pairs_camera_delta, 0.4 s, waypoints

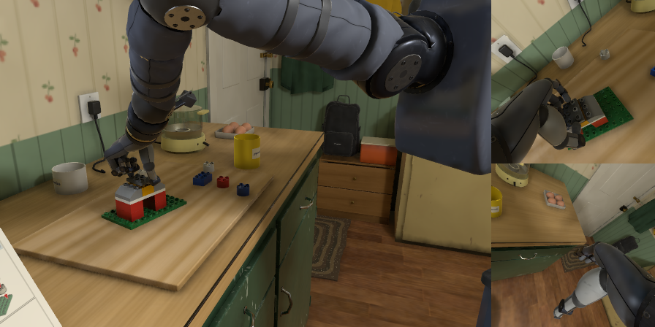R 388 -234 1161, 0 95 31, -49 -27 83, 96, tips 15 -12 123, 21 106 124, 4 106 125, -13 107 122, -28 104 102. L -220 39 843, 6 89 45, 81 22 -55, 26, tips 16 -19 107, 16 -76 107, 6 -45 63, -10 -43 56, -22 -42 51. Base. Camera 390, 0 -95 -31

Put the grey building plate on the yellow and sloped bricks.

R: position x=+0 y=+0 z=+0 | L: position x=+1 y=+3 z=+0 rotation rx=+0.1 ry=-0.5 rz=-0.1 grip=-15 thumb thumb_x=+1 thumb_y=-20 thumb_z=-7 index index_x=+3 index_y=+19 index_z=-7 middle middle_x=+0 middle_y=+0 middle_z=+0 ring ring_x=-1 ring_y=+0 ring_z=-1 little little_x=+0 little_y=+0 little_z=+0 | base forward=+0 left=+0 turn_left=+0.0
